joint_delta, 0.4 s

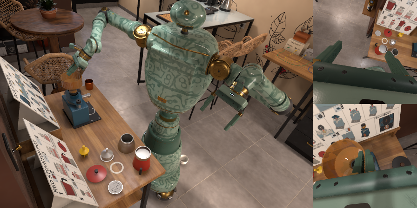R joints 63 101 -76 135 57 -73 -77, 391 -484 294, 61 -34 -71, -48 -88 0, 5. L joints 10 79 30 136 123 -103 -119, 377 342 464, 62 -22 -75, -29 -96 4, 110. Torso joints 418. Base. Camera 1052 425 1005, -69 -35 -63, -54 83 14

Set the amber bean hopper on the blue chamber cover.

R493499491498482510507495 B500500500
